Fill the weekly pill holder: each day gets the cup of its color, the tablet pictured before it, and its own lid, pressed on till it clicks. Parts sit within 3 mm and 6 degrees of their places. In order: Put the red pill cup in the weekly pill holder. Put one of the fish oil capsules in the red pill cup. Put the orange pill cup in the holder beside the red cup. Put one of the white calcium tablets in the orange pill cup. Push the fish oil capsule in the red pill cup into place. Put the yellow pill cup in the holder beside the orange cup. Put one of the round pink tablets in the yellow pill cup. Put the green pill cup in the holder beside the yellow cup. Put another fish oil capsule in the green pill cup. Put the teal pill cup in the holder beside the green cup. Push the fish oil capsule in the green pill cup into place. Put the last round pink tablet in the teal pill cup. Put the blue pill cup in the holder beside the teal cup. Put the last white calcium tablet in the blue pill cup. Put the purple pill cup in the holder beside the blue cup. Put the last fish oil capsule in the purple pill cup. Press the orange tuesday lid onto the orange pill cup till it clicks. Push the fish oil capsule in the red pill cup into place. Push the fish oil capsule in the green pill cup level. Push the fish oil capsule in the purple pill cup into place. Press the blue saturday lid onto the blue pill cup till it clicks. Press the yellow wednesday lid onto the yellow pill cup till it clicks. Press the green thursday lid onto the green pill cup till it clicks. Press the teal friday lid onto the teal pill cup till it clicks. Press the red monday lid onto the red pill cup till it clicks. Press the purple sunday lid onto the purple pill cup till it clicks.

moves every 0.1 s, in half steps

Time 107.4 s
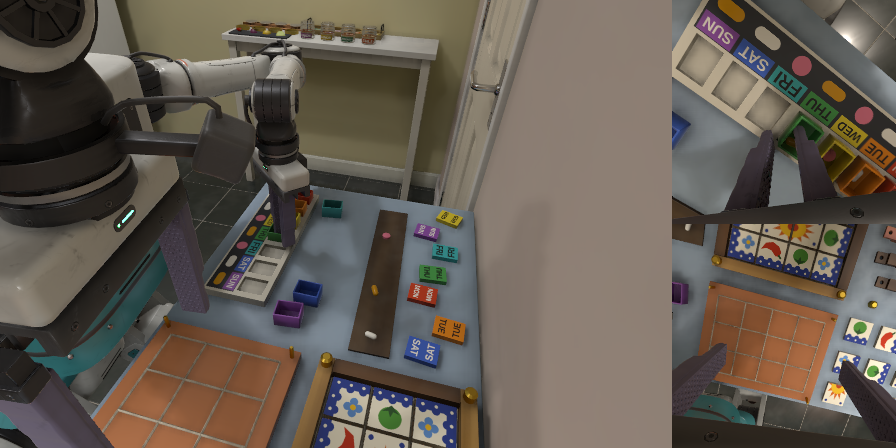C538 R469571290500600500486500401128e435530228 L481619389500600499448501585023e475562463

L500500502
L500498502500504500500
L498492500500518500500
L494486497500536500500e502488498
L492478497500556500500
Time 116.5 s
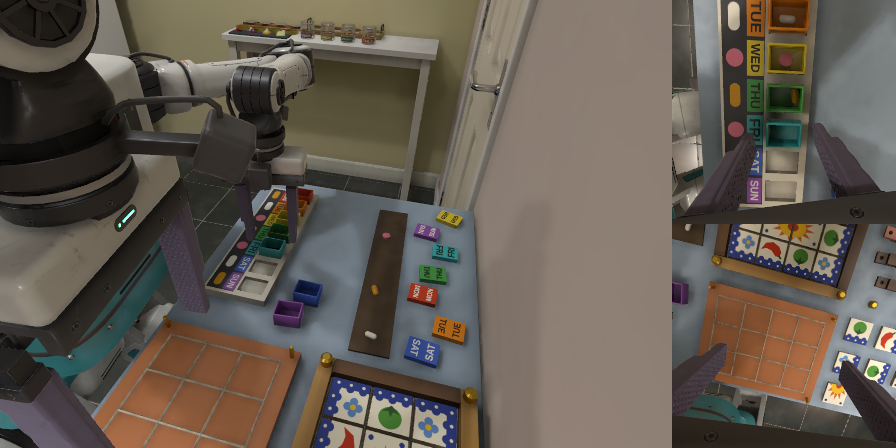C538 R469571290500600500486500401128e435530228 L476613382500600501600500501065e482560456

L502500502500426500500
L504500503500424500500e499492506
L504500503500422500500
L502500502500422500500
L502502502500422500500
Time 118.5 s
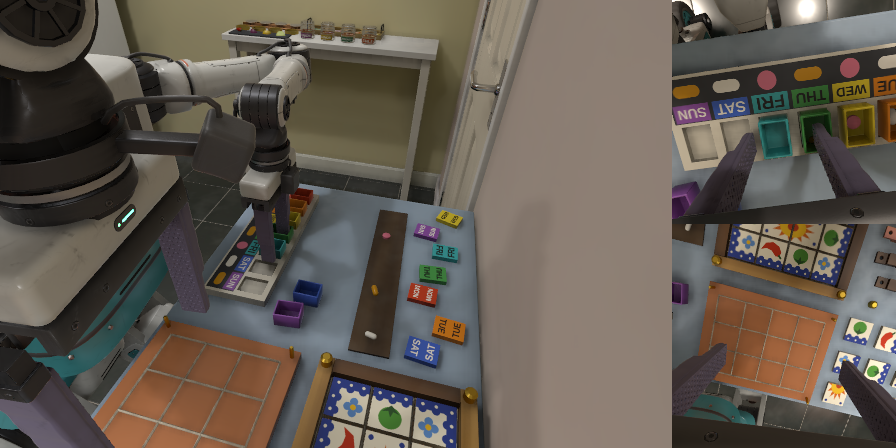C538 R469571290500600500486500401128e435530228 L478619383500600500525500597065e480560458

L492504501
L488504502
L488504502
L490504500
L492502501
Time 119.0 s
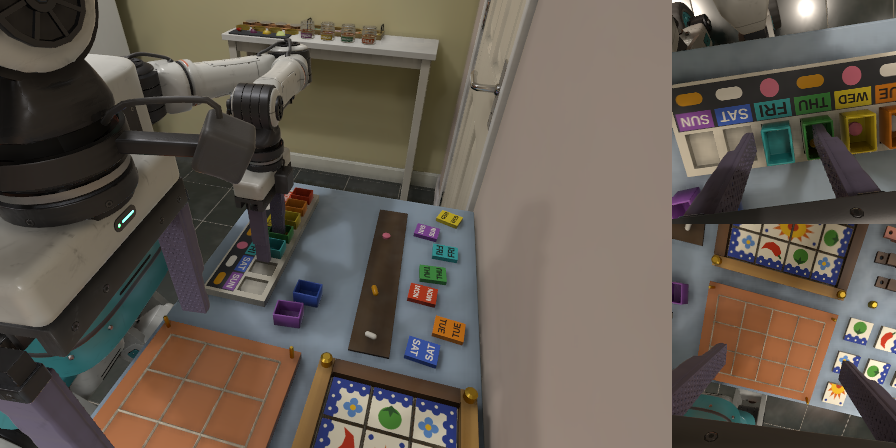C538 R469571290500600500486500401128e435530228 L475619384500600500525499597065e480559458

hold
hold
hold
hold
L500500500
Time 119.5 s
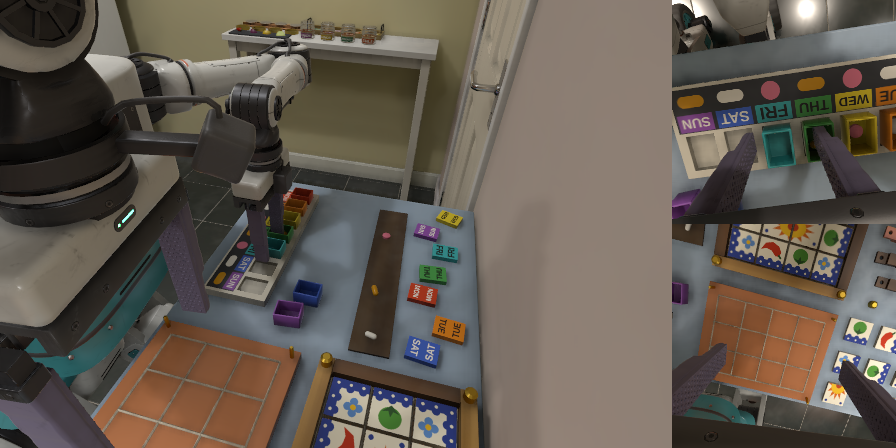C538 R469571290500600500486500401128e435530228 L475619384500600500525500597065e480559458

L500496500
L502494500
L506494499
L512496498
L515500496
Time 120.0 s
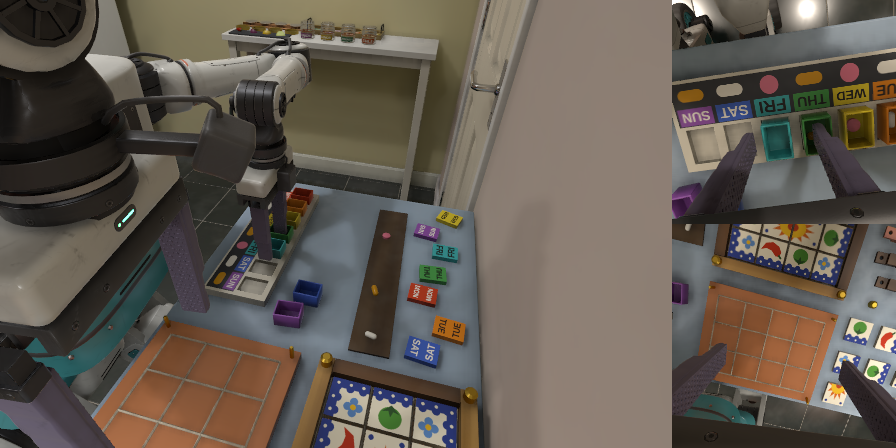C538 R469571290500600500486500401128e435530228 L477618383500600500525500597065e480559458

L509502497
hold
L500500500
hold
L500500500500502500500
L500502500500504500500
L500506500500504500500
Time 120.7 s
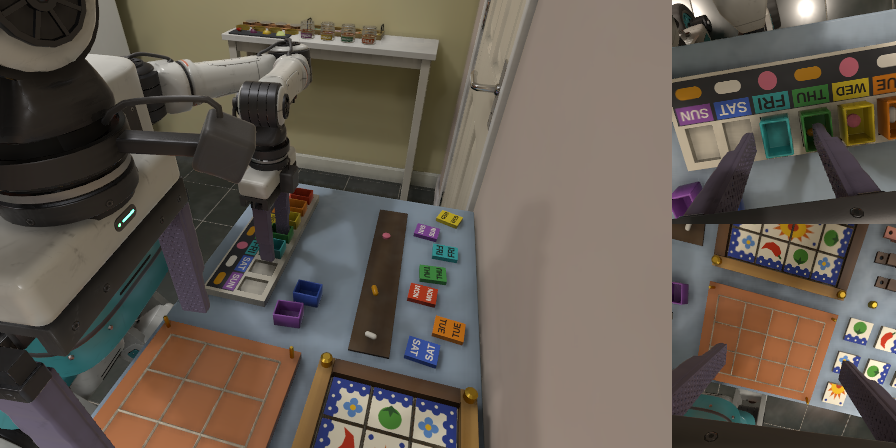C538 R469571290500600500486500401128e435530228 L477619383500600500527500596065e480559458

L500506500
L498506500
L494504501
L490504500
L488504502
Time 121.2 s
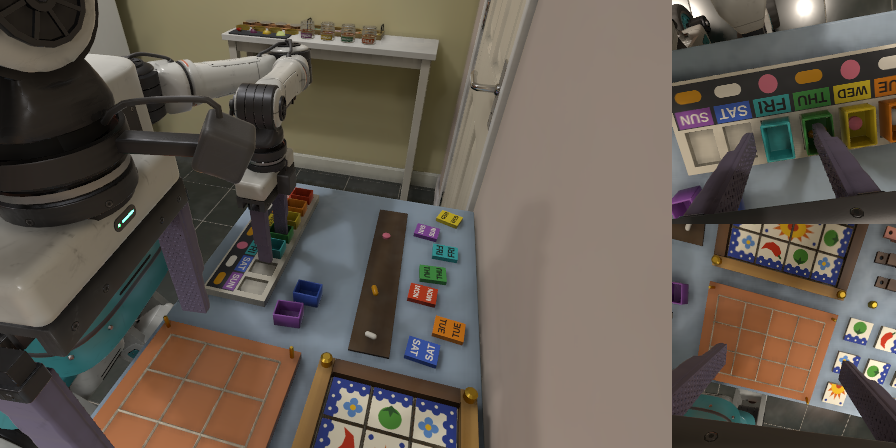C538 R469571290500600500486500401128e435530228 L476619383500600501527499596065e480560458

L488504502
hold
L496502501
hold
hold
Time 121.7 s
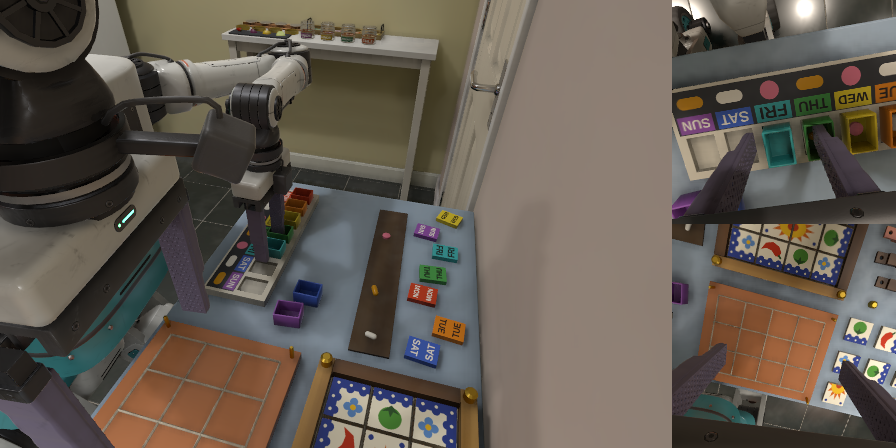C538 R469571290500600500486500401128e435530228 L475619384500600500527500596065e480560458

L504502499498498500500
L508502499498496500500
hold
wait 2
L500500500
L500498500500502502500
